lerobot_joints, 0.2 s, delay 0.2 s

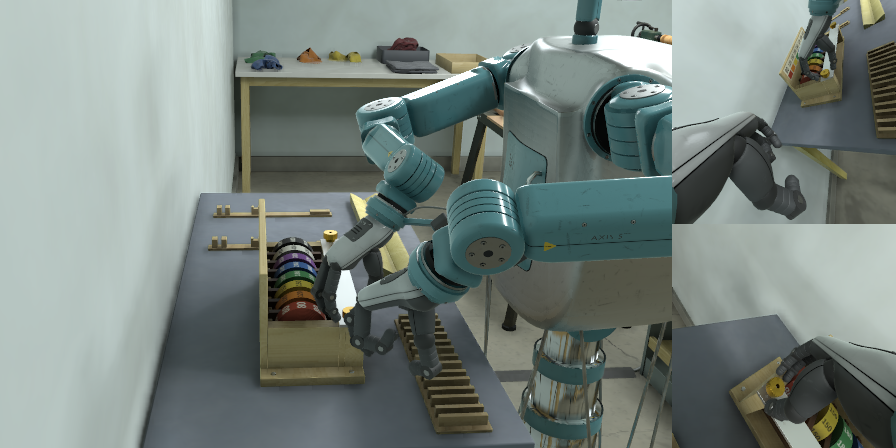R joints 77 -8 -92 88 36 -82 79, 421 159 107, 0 0 -100, 94 33 0, 37, tips 14 20 124, 23 73 125, 7 72 125. L joints 78 93 -80 102 114 -54 -43, 406 444 174, 0 0 -100, -73 68 0, 30, tips 16 -15 107, 16 -78 108, 6 -44 74. Torso joints 362. Base. Camera 536 1166 601, -8 -94 -34, -100 8 3
{"right_j1.pos": 77.0, "right_j2.pos": -8.1, "right_j3.pos": -91.7, "right_j4.pos": 87.9, "right_j5.pos": 36.1, "right_j6.pos": -82.2, "right_j7.pos": 79.2, "right_grip.pos": 39, "right_thumb_x.pos": 14.2, "right_thumb_y.pos": 20.3, "right_thumb_z.pos": 124.4, "right_index_x.pos": 23.1, "right_index_y.pos": 73.0, "right_index_z.pos": 125.5, "right_middle_x.pos": 7.0, "right_middle_y.pos": 71.9, "right_middle_z.pos": 125.3, "left_j1.pos": 77.7, "left_j2.pos": 93.2, "left_j3.pos": -79.6, "left_j4.pos": 102.5, "left_j5.pos": 113.9, "left_j6.pos": -53.8, "left_j7.pos": -43.1, "left_grip.pos": 31, "left_thumb_x.pos": 15.8, "left_thumb_y.pos": -15.5, "left_thumb_z.pos": 107.1, "left_index_x.pos": 16.2, "left_index_y.pos": -77.6, "left_index_z.pos": 107.7, "left_middle_x.pos": 6.3, "left_middle_y.pos": -43.7, "left_middle_z.pos": 73.8, "t1.pos": 361.6, "forward.pos": 0.0, "left.pos": 0.0, "turn_left.pos": 0.0}

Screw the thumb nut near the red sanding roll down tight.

{"right_j1.pos": 77.7, "right_j2.pos": -5.0, "right_j3.pos": -91.8, "right_j4.pos": 89.8, "right_j5.pos": 38.5, "right_j6.pos": -75.3, "right_j7.pos": 70.2, "right_grip.pos": 39, "right_thumb_x.pos": 14.9, "right_thumb_y.pos": 20.5, "right_thumb_z.pos": 124.3, "right_index_x.pos": 23.5, "right_index_y.pos": 73.4, "right_index_z.pos": 125.0, "right_middle_x.pos": 7.0, "right_middle_y.pos": 72.9, "right_middle_z.pos": 125.3, "left_j1.pos": 77.8, "left_j2.pos": 93.1, "left_j3.pos": -79.6, "left_j4.pos": 102.6, "left_j5.pos": 113.8, "left_j6.pos": -53.8, "left_j7.pos": -42.8, "left_grip.pos": 31, "left_thumb_x.pos": 15.8, "left_thumb_y.pos": -15.4, "left_thumb_z.pos": 107.1, "left_index_x.pos": 16.1, "left_index_y.pos": -77.7, "left_index_z.pos": 107.7, "left_middle_x.pos": 6.6, "left_middle_y.pos": -43.4, "left_middle_z.pos": 73.3, "t1.pos": 361.5, "forward.pos": 0.2, "left.pos": 0.0, "turn_left.pos": 0.0}
